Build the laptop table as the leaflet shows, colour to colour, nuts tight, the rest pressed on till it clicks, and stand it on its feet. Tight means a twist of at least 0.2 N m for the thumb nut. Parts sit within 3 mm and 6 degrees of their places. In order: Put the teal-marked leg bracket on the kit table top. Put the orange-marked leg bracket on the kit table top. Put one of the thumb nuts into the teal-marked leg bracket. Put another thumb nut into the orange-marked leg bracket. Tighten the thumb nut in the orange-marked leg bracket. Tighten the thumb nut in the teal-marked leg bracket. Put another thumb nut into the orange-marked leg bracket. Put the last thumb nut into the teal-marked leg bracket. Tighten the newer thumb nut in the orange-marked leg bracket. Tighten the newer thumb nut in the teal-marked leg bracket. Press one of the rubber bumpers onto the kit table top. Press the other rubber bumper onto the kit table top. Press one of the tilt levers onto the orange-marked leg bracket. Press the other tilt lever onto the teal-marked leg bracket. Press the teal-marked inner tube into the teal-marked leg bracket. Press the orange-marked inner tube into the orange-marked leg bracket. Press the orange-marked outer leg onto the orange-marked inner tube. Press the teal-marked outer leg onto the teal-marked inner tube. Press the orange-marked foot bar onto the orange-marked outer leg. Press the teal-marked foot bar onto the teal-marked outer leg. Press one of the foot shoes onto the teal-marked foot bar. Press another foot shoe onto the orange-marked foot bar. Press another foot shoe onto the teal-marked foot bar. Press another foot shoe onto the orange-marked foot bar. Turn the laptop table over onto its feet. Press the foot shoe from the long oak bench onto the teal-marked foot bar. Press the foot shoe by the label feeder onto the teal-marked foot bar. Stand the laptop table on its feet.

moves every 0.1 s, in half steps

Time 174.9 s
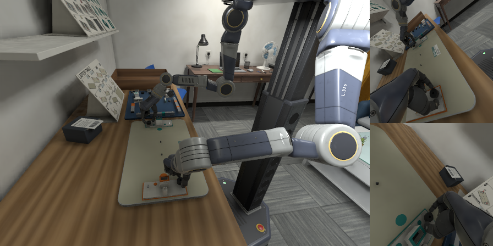C530 R458615443501600501414501449017t514524624i515568625m507544563r490541556l478542551e556568460 L503615347500600500534500406017t515476624i515431625m506457573r490459563l479461558e584556325

R499490502498412499500i500501500m500499505r500499504l501498502 L501490503500390500500m500500502r500500502l500500502
R499496502500412500500t501500500i500502500m499500506r500499503l501497503 L498496503500390500500r500500502
R499498502498414499500m499500506r500499506l500498505e419486531 L499498502500390500500r500500502
R500500500498414499500r500500505 L501500503498392499500
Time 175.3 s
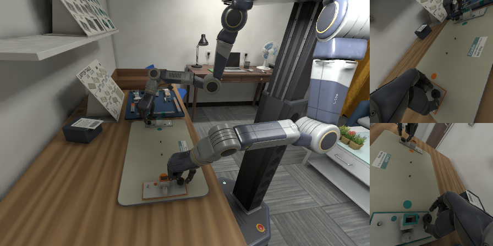C530 R458614443500600500464501407018t514524624i515569625m506544569r490540560l479539554e540567464 L503614347500600501593500464018t515476624i515430625m506457574r490459565l479461560e601567352

R501502503500418500500m500500502r500499503 L501502503498396499500r500501501
R502504501500422500500m500500502r500500502l501500502 L503508502498402499500e501494617
R502508501500426500500m500500502r500500502 L506514501498404499500e491486598
R503512499500426500500m500500502l501500502 L506518501498404499500e471476603
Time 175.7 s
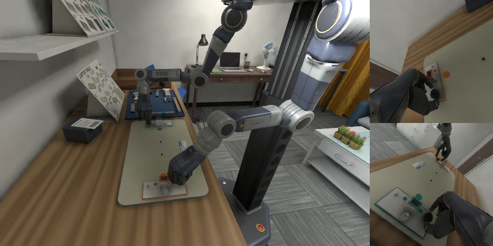C530 R458615443500600500525500403018t514524624i515570625m506544571r490540564l479539558e523561469 L503615347499600501591500541018t515476624i515430625m506457574r490460566l479461560e602567380

R501510498500440500500t501504500i500496500m500500503r500500502l500500502 L502514501498424499500t500495500i500505500
R502504501500470500500 L501504503498464499500
Ri499496500 Li500505500
Rt500503500i500496500 L505502503498500499500t501498499i501502499m500499500
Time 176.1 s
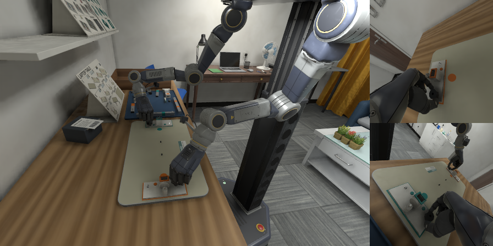C530 R458617443500600500551500414013t515527624i515566625m506544574r490540566l479539559e516557470 L503617347499600500572500570013t514473624i515434625m506457574r490460566l479461560e596563392

L504502500t501493498i501506498m500499498r500499498l500500499
Rt500502500 Lt502488497i502511497m500500497r500500497l501500497
Rt501508498i501492498m500500497r500500498l500500498 Lt501487497i501512497m500500497r500500497
Rt501512497i501489496r500500497l501500497 Lt501487497m500500497r500500497l501499497
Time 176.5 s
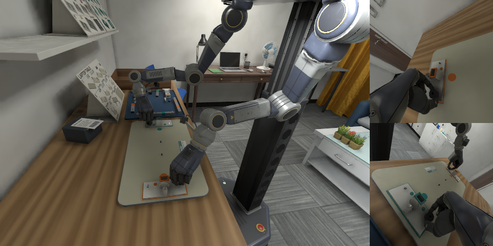C530 R458617443500600500550500414011t515528624i515564625m506544573r490540565l478539558e516558470 L503617347500600500572500570010t515471624i516437625m506456571r490460563l479461557e596563392

R501500498500518500500m500500497r500500497 L504502500501518498500t502486496i502512496m500500497r500500497l501499497
R501500498500554500500t500510498i501490498m500500497r500500497l501501497 L504506500501558498500t502485496i502513496m500500497r500500497
R503500499500580500500t501507499i501493499m500500497r500500497 L504506500500586500500t502485496i502514496m500500497r500500497l500500498
R504500497500586500500t501509498i501492498m500500497r500500497l500500498 L503504499502594501500t501485496i502515496m500500497r500499497l500500498
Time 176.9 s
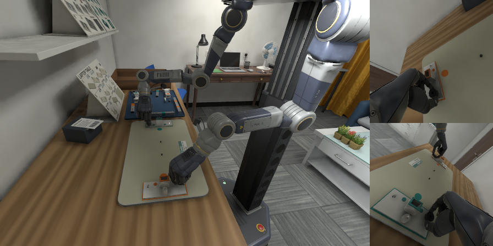C530 R458617443500600500509500400010t514528624i515563625m506544569r490540561l479540555e525562469 L503617347500600499596500529009t516470624i515436625m506456567r490460559l479460554e602567379

R501500498502586501500t503511497i502490497m500500497r500500497l500500498 L503502499503594499500m500500497l500500498
R501502498502590501500m500500497l500501498 L502504501500600500500i503516495m500500497r500499498l500499498
R503502499500600500500t504512497m500500497r500501497l500501498 L502504501502610501500e478492346
R503500499499602502500t503514497i501489497m500500497l500501498 L504504500503612499500t499485496m500499498r499499499
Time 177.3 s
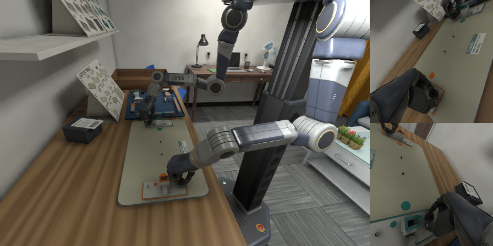C530 R458617443501600500440501420009t514529624i516563625m507544565r490540558l479541552e544568463 L503617347500600499588500453009t516471624i516437625m506456564r491459557l479459552e601568353

R503500499502598501500t504515496i502487496 L505506498501606498500
R503502499502592501500i502486496m500501498r500501499l500501499 L505504498501600498500r499499499l500499499
R503502499500582500500t504513497i501487496 L504504497503592499500
R504500497500576500500t504512497i501488496r500501499 L503504499503584499500
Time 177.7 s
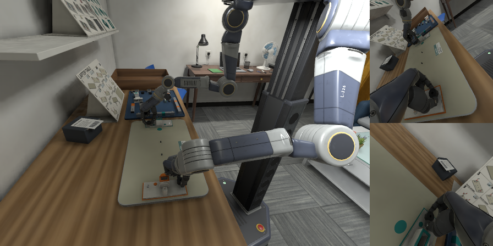C530 R458617443501600500405501468009t514529624i516564625m507545563r490541557l478542551e559568460 L503617347500600500541500409009t515470624i516436625m506455563r490458556l478458551e586558327

R504502497502574501500t504511497i501489496r499501499 L503504499500580500500
R504502497502572501500t504510498i502489497 L504504497500580500500
R504500497500572500500t504510497r500502499 L504504497501580498500
R504500497502566501500t504513497i502485496 L504504497501588498500e404448508
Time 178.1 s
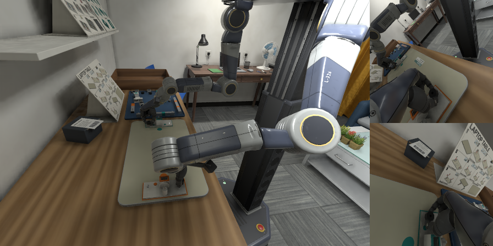C530 R458617443500600499405500530009t515530624i516565625m507545563r490543556l478542551e559568461 L503617347500600500472500404009t515470624i516436625m506455563r490458556l478458551e567548322

R501500498502550501500r500501500 L504504497500602500500
R501500498500530500500t502507499i501491498 L503502499500590500500t501492498i501509498
R503500499501514498500t500501500i501500500r500499500 L503502499498546499500t500499500i500501500
R504500497t500499500i500502500 Lt500501500i500499500
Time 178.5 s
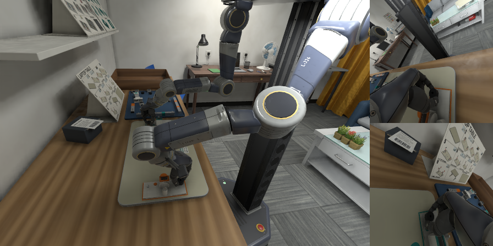C530 R458617443500600499413500549010t514529624i516564626m507545563r490543556l478542551e555569461 L503617347500600500430500429010t516470624i516435625m506455563r490458556l478458551e551540327

Rt500498500i500503500 Lt499503500i500498500
Rt500496500i500503500 Lt499504500i500497500
Ri500503500
hold
Rt501499500m500499504r500498502l500499501 Lt500502500m500501505r500500503l500501504
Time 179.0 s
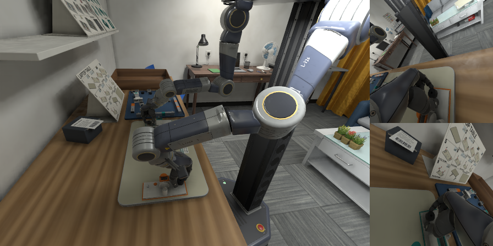C530 R458617443500600500413500549017t514525624i515570626m507545563r490542556l478542551e555569461 L503618347500600500429500429016t515475624i515432625m506455563r490458556l478458551e551540328

Rt501499500m500498507r500498506l501498505 Li500499500m500502507r500501504l500501503
Rm500498507r500499506l500499504 Lm500502507r500502507l501502506
R502496501500484500500m500500506r500500504l500499503 L503496499500482500500m500500503l500501503
R502492501500452500500m500500502r500500502l500500502 L503492499500444500500m500500502r500501504l500500503
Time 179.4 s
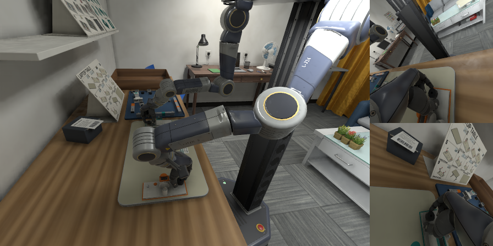C530 R458617443501600500410501544017t515524624i515570626m507543571r490541562l478540555e556568461 L503617347501600500434500425017t514476624i516431625m506457570r490460563l478460557e553541327

R503488499500428500500m500500502r500500502 L504488500500414500500m500500502l500500502e579534461
R503486499499424502500m500500502r500500502l500500502 L504486500499408502500m500500502r500500502e593538469
R502486501499426502500r500500502 L503488502502410501500m500500502e594544491
R501490503500424500500m500501502r500500502l500500502 L501492503502410501500m500499502l501500501e595548509
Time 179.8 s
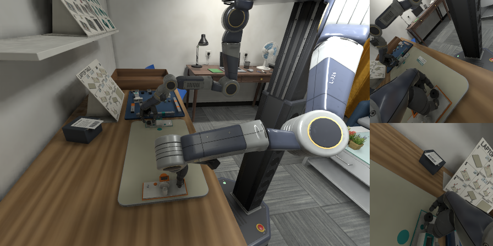C530 R458615443501600500401501490017t515524624i515570626m507543573r490540564l478540558e561568460 L503615347500600500495500400017t514476624i516431625m506457572r490460565l478460558e572549321

R501496503500422500500 L501496503500408500500r500500501
R501500503500418500500l501500501 L501498503498404499500
R502500501500412500500l501499501 L503500502498396499500
R502498501498406499500 L503500504500390500500
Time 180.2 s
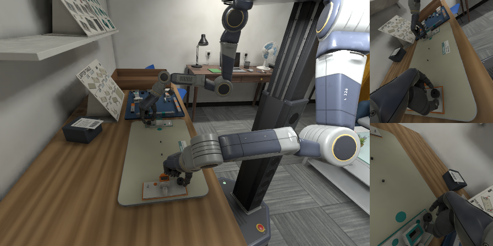C530 R458614443501600501420501440017t515524624i515570626m507544574r490540566l479540559e552568460 L503615347501600500557500418018t514476624i516431625m507457574r490460566l479460559e594562333

R502498501498406499500e416492529 L500498504499388502500
R502500501498408499500 L499498502499390502500
R501504503500412500500 L501502503498396499500
R502504501500416500500 L503508502499402497500
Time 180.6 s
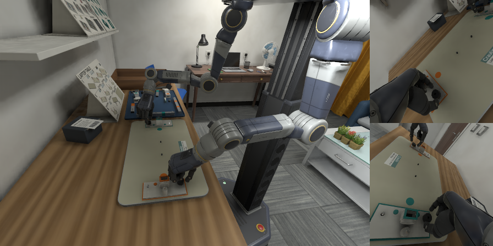C530 R458614443500600500487500401017t515524624i515570626m507544574r490540566l479539560e534566467 L503614347499600501600501499018t515476624i516431625m507457574r490460566l479460559e602568368

R503508499500420500500 L504512500499406497500e494488597
R503510499500422500500 L504516500498408499500e476480601
R503510499501430498500 L503514502497414498500
R502506501500458500500 L502508505497448498500
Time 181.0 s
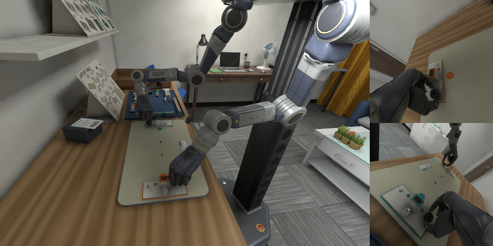C530 R458617443500600500545500411017t515524624i515570626m507544574r490540566l479539560e518559470 L503617347499600501577500564018t515476624i516431625m507457574r490460566l479460559e597564390

R502502501500486500500 L502504505498484499500
L505504503
R504496497
hold
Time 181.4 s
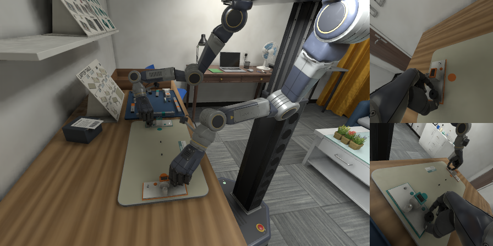C530 R458617443500600500550500414017t515524624i515570626m507544574r490540566l479539560e516558470 L503617347500600500572500570018t515476624i516431625m507457574r490460566l479460559e596563393

hold
hold
hold
R504498500
